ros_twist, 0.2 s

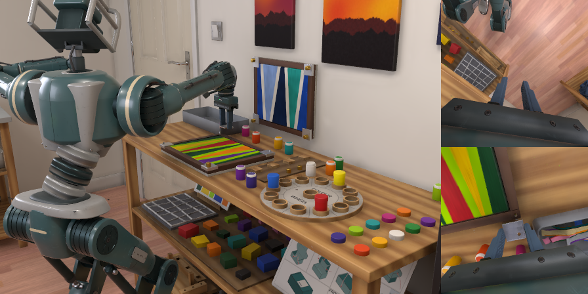R 619 -208 63, 0 0 -100, 53 85 0, 40. L 347 299 123, 0 0 -100, 1 100 0, 30. Base. Camera -1078 -998 541, 86 42 -29, 43 -90 -3

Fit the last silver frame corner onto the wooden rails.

right_twist: {linear: {x: 0.004, y: 0.002, z: 0.001}, angular: {x: 0.00, y: 0.00, z: 0.00}}
right_gripper: {position: 0.001}
left_twist: {linear: {x: 0.000, y: 0.000, z: 0.000}, angular: {x: 0.00, y: 0.00, z: 0.00}}
left_gripper: {position: 0.030}
cmd_vel: {linear: {x: 0.000, y: 0.000}, angular: {z: 0.00}}
